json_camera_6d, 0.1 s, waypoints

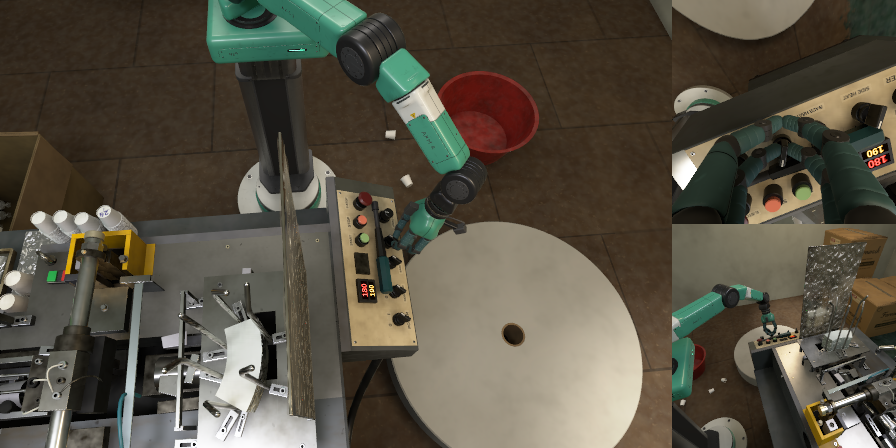R 160 44 1042, -35 51 78, -19 78 -60, 0, tips 18 -7 146, 18 5 146, -18 9 147, -18 -11 146. Camera 1832, 1 -42 -91
{"arm": {"position": [0.160, 0.044, 1.042], "rotation": [0.916, 0.362, 0.176, -0.192, 0.778, -0.598], "gripper": 0.000, "thumb": [0.018, -0.007, 0.146], "index": [0.018, 0.005, 0.146], "middle": [-0.018, 0.009, 0.147], "ring": [-0.018, -0.011, 0.146]}}

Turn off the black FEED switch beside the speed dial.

{"arm": {"position": [0.162, 0.039, 1.044], "rotation": [0.936, 0.224, 0.272, -0.036, 0.829, -0.558], "gripper": 0.000, "thumb": [0.018, -0.006, 0.145], "index": [0.018, 0.001, 0.144], "middle": [-0.018, 0.003, 0.144], "ring": [-0.018, -0.006, 0.144]}}
